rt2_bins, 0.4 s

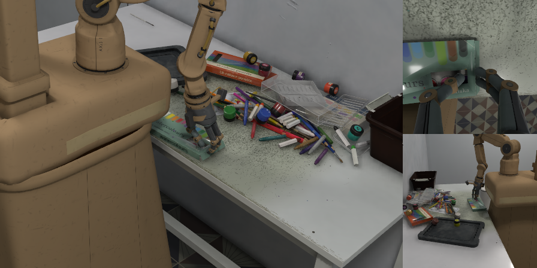R 236 -170 24, 20 -11 -97, 8 -99 13, 15, tips 0 -15 120, 10 13 122, -10 15 122. Camera -693 -988 876, 62 56 -55, 70 -71 8

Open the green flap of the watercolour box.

0 128 124 128 128 128 128 201 128 122 130 128 133 129 128 131 129
